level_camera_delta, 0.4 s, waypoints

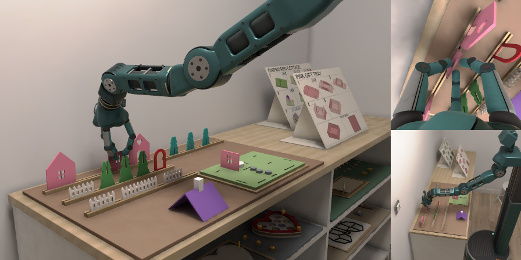R -226 321 1081, 10 98 19, 74 5 -67, 19, tips 0 -18 152, 16 9 153, -16 9 152. Base. Camera 1193, 0 23 97, 100 1 0

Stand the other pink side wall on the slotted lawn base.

R500504500500500500481t500508500i492495500m505497500 B500500500
